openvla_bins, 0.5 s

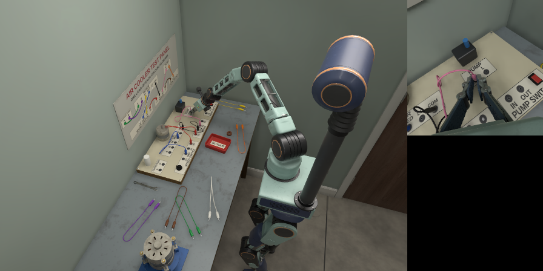R -69 -153 1791, -45 26 85, 66 -55 51, 11. Base. Camera 1245, -2 -69 -72

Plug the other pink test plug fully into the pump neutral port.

129 135 134 128 128 128 0 128 128 128
